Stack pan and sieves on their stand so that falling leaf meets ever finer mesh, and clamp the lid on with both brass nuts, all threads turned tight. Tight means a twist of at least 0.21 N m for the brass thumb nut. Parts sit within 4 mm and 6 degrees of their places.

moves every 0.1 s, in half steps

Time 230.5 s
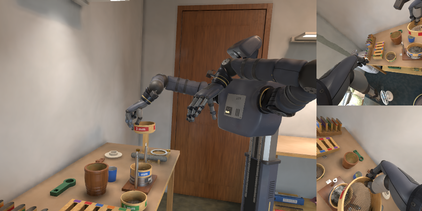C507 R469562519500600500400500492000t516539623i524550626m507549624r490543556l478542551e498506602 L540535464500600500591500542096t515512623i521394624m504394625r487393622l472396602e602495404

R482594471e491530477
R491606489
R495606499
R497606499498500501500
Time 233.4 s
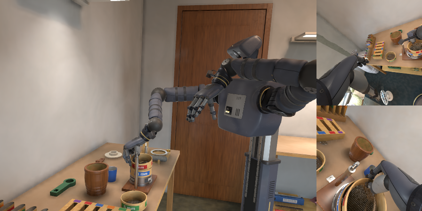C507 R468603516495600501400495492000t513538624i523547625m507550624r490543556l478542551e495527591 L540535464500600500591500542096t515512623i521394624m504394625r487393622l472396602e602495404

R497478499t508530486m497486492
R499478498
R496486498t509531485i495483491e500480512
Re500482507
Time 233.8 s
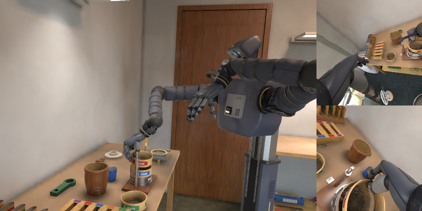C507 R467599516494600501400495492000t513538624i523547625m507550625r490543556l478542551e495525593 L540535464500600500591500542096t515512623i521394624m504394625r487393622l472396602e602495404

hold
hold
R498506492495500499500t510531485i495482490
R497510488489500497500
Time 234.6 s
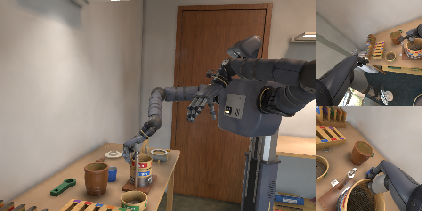C507 R467601514496600492400495492000t514538624i523547624m507550625r490543556l478542551e496527593 L540535464500600500591500542096t515512623i521394624m504394625r487393622l472396602e602495404

R501514497501500497500
R498514497501500495500t512531484m497486491
R495516496502500492500
R493514497502500492500
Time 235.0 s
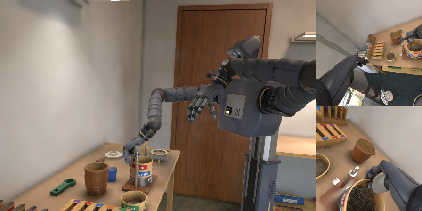C507 R468603513498600493400498492000t514538624i523547625m507550624r490543556l478542551e496528593 L540535464500600500591500542096t515512623i521394624m504394625r487393622l472396602e602495404

R493510497501500495500
hold
hold
R497508499t513531484
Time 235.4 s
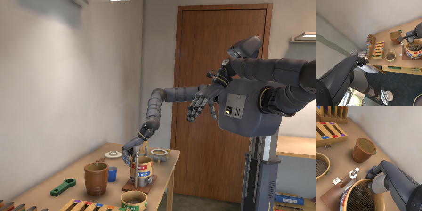C507 R467604513501600493400501492000t514538624i523547625m507550624r490543556l478542551e496528592 L540535464500600500591500542096t515512623i521394624m504394625r487393622l472396602e602495404

Rt510524490i496486493m498489494
Rt504508498i499495498m499496498
R497506499t500499500i500501500m500501500
Rt500498500i500503501m500502500
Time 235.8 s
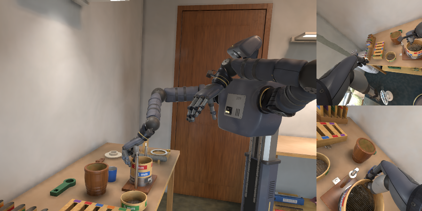C507 R467604513501600494400501492000t514536624i523548625m507551625r490543556l478542551e496528592 L540535464500600500591500542096t515512623i521394624m504394625r487393622l472396602e602495404

Rt500497500i500503500m500503500
Rt500497500i500504500m500504500
R497498499t501488500i500515500m500514500r500499502l500499504
R499478498t501488500i500515501m500515501r500498506l500499503
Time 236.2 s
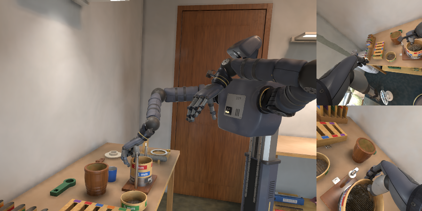C507 R468603513502600494400501492015t514529624i523558625m507560625r490542557l478541553e496528592 L540535464500600500591500542096t515512623i521394624m504394625r487393622l472396602e602495404

R498456497t501493500i500514500r500499504l501498506
R497430495r500499503l500499503e500454519
R497410490500498500500t500501500r500500502l500500503e501440518 Le508488502
R498404478502494499500t500501500l500500502e501442509
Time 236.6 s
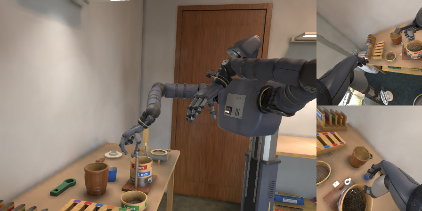C507 R467586512501600493400501491028t515525624i523568625m507568625r490541562l478540557e495520594 L540535464500600500591500542096t515512623i521394624m504394625r487393622l472396602e602494404

R498412462503490501500m499500500r500500502e500450493
R497430437503484501500r500500502e499456468
R496454416503478501500r500500502l501500501e499470447
R496482400504474502500r500500502e500482434
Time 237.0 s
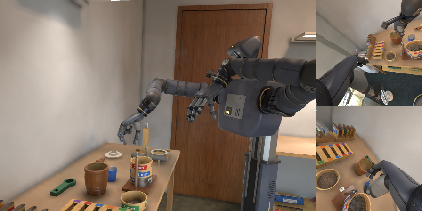C507 R467572500501600495402500480028t515525624i523568625m506568626r490541564l478539558e495512586 L540535465500600500591500542096t515512623i521394624m504394625r487393622l472396602e603495404

R495508395504472502500l501500501e502496426
R495526398503472501500e505510427
R496538400501474502500r500499501e509518429
R496554409501476502500e512526434
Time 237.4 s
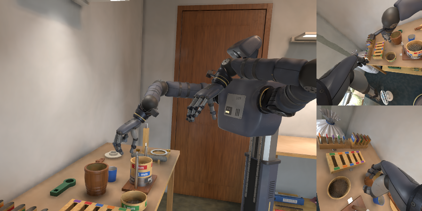C507 R467576477501600498408500460028t515525624i523568625m506568626r490541565l479539559e496515566 L540535464500600500591500542096t515512623i521394624m504394625r487393622l472396602e602494404

R495570419501478502500e514532438
R495584433501484502500
R494596448501488502500
R494604464501490502500
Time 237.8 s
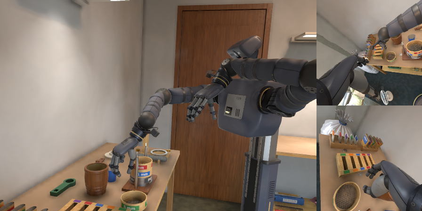C507 R467595462500600500415500447028t515525624i523568625m506568626r490540566l479539559e501526552 L540535464500600500591500542096t515512623i521394624m504394625r487393622l472396602e603495404

R494604478
R496586489498498501500e510534489
R496562493
R495534496
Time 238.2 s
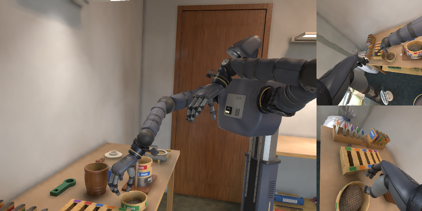C507 R467611460500600500416500445028t515525624i523568625m506568626r490540566l479539559e505537546 L540535464500600500591500542096t515512623i521394624m504394625r487393622l472396602e602494404

hold
hold
hold
R493526497t500505500i500496500m500495500
R493546497
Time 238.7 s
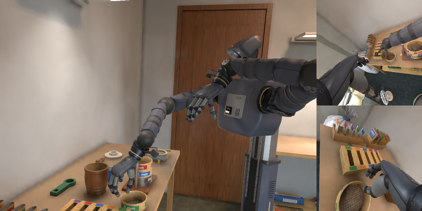C507 R466611460499600500416499446028t515525624i523568625m506568626r490540566l479539559e506539545 L540535464500600500591500542096t515512623i521394624m504394625r487393622l472396602e602494404

R495556496t500505500m500495500
R494554494t500504500i500496500m500494500
R494544494t500504500i500496500m500495500
R494532494t500504500i500496500m500494500
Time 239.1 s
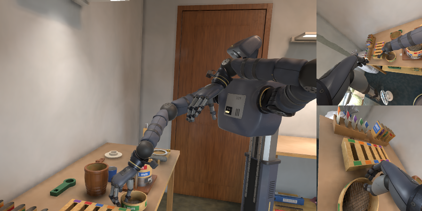C507 R466623460500600500416500446014t515532624i523562625m506560626r490540566l479539559e510545543 L540535464500600500591500542096t515512623i521394624m504394625r487393622l472396602e602494404

R494520494t500504500i500496500m500494499
Rt500504500i500496500m500494500
Rt500504500i500496500m500495500
Rt500504500i500496500m500496500
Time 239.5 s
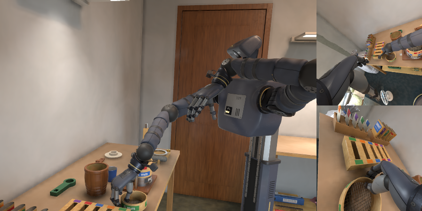C507 R466625460499600500416499446004t515536624i523557625m506553626r490540566l479539559e511547542 L540535464500600500591500542096t515512623i521394624m504394625r487393622l472396602e602494404

Rt500504500i500496500
Rt500500499i500495500m500499500
Rt500502499i500498500m500499499
Rt501513496i499496498m500493497r500501499l500500499
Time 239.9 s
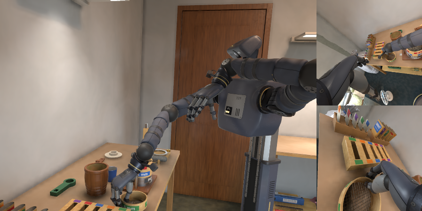C507 R466625460499600500416499446000t515537624i523553626m506552626r490540566l479539559e511547542 L540535464500600500591500542096t515512623i521394624m504394625r487393622l472396602e602494404

R495500496t503525490i498491495m499488493r500500497l500500497
R495492496t504532485i497487493m498484491
R495476496t504529485r500500497
R495462496t502522490i497490495m499488493r500500497l501501498e471456525
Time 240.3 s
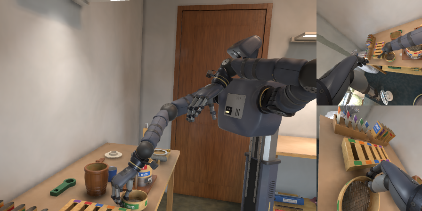C507 R466621460499600500416499446000t516541624i523552624m507551625r490540563l479539557e509545543 L540535464500600500591500542096t515512623i521394624m504394625r487393622l472396602e602494404

R495456496t502520491i498491496l501501498
R496458498r500500497l501501498
R495474496m498489494r500500497l500500498
hold
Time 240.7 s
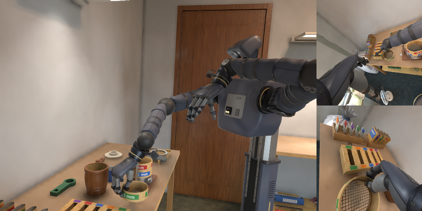C507 R466612460499600500416499446000t516541624i524553625m506551625r490540560l479541554e506538546 L540535464500600500591500542096t515512623i521394624m504394625r487393622l472396602e603494404

Rr500501497l500500498
hold
hold
Rt501520491r500501499l500501499
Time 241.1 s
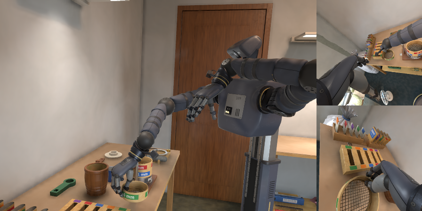C507 R466612460499600500416499446000t516541624i524553625m504550625r490541557l479541552e506539546 L540535464500600500591500542096t515512623i521394624m504394625r487393622l472396602e603494404

R496492498
R496472498
R495444496i497490496r499501499
R495420496e476436526
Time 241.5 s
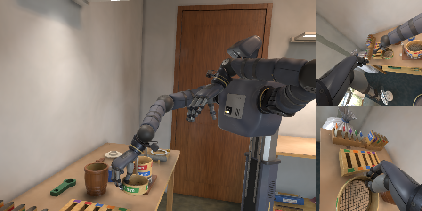C507 R466603460499600499416499446000t516541624i523553625m504550625r490542556l478542551e504535547 L540535464500600500591500542096t515512623i521394624m504394625r487393622l472396602e602494404

R496406498e476430526
R497402502t500521491i498488495m501489494r500501500e479428531
R498404513501504497500t501524489i498487494m501488493e479430536
R496408528501508497500t501527487i497485493m501487492e480432545
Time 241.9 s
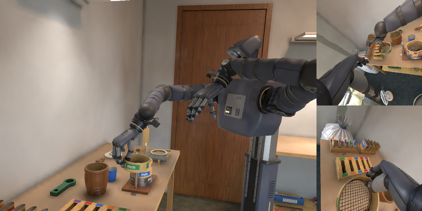C507 R467581463500600500415500448000t516541624i524553625m505550625r490543556l478542551e500521552 L540535464500600500591500542096t515512623i521394624m504394625r487393622l472396602e602494404

R498422548502512499500t501529486m501486492e479440559
R498434567502516499500m498487492e480444575
R497452581500520500500e482450583
R496466591499524498500e486456590
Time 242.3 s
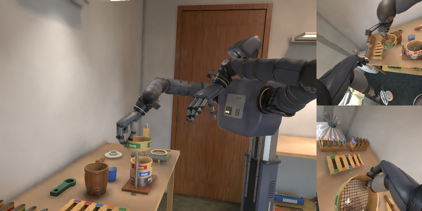C507 R467567479499600500409499459000t517541624i522553625m508550625r490543556l478542551e497511565 L540535464500600500591500542096t515512623i521394624m504394625r487393622l472396602e603494404

R497472595501524497500
R499474596502524499500
R499474596502524499500
R499474596501524497500e507470589
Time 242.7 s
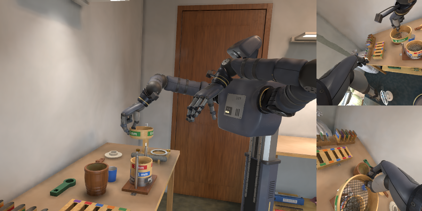C507 R468560498499600499403499475000t517541624i522553625m508550625r490543556l478542551e495506584 L540535464500600500591500542096t515512623i521394624m504394625r487393622l472396602e603494404

R497492593501524497500e510476583
R498526585503522498500t498528486l500500499
R496560563502518499500
R496586533502510499500t497525488i498487495m497488493
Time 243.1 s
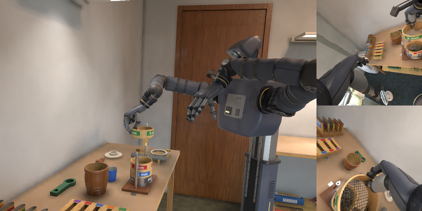C507 R468567517500600500400500492000t517541624i522553625m508550625r490543556l478542551e497507597 L540535465500600500591500542096t515512623i521394624m504394625r487393622l472396602e603494404

R497600511t497523490i499489496m497489494r500501499
R497604502t496520491i499490496m497491494e498536504
R496592498
R498568497t497521490m500489493
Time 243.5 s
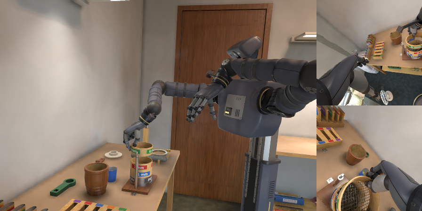C507 R468587518500600501400500492000t515541624i523553625m504550625r490544555l478542550e496516596 L540535464500600500591500542096t515512623i521394624m504394625r487393622l472396602e603495404

R499542498t498520491i498491496m501490494
hold
R497506499
hold
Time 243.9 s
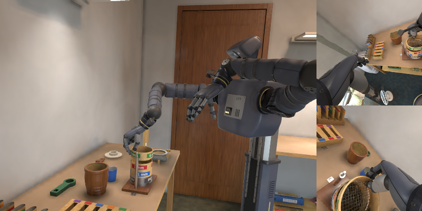C507 R468590518500600500400500492000t515540624i523553625m506550625r490544555l478542550e495519596 L540535464500600500591500542096t515512623i521394624m504394625r487393622l472396602e603495404

hold
R495510496501500502500
R495518491502500503500
R498520492
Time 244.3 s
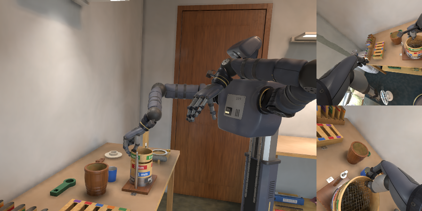C507 R468593517498600501400498492000t515540624i523553625m506550625r490544555l478542550e495520594 L540535464500600500591500542096t515512623i521394624m504394625r487393622l472396602e603495404

R500516496502502499500
R501514497501502497500
R499512498500500496500
R496514500499498491500
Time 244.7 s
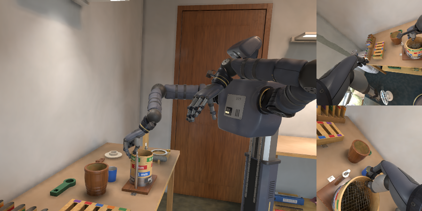C507 R468595517501600501400501492000t515540624i523553625m506550625r490544555l478542550e495522593 L540535464500600500591500542096t515512623i521394624m504394625r487393622l472396602e603495404

R492514502499500491500
R493510500
R496506498501500497500t497522491i498490496
Rt498525489i497489495m499488494
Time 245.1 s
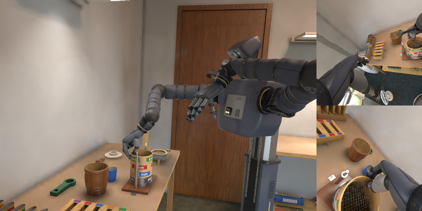C507 R468596517504600501400504493000t515540624i524552625m506550625r490544555l478542550e495522594 L540535464500600500591500542096t515512623i521394624m504394625r487393622l472396602e603495404

Rt499527487i497488494m499487493
Rt499522490i498490495m499489494
Rt500507497i500496499m501496498
R497506499t500499500i501501500m502501500
